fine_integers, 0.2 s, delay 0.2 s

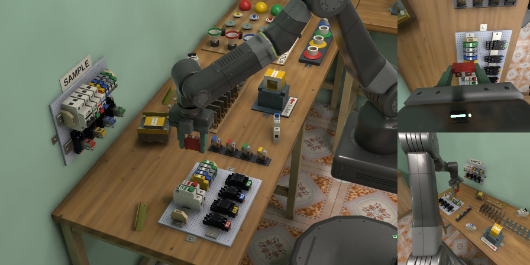R 520 342 146, 0 -1 -100, -100 -5 0, 51. Base. Camera 48 1303 1058, 33 -70 -63, -92 -40 -3
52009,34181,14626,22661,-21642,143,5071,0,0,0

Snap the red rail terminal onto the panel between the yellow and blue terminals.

49449,39004,9445,22161,-22194,94,4125,0,5,0
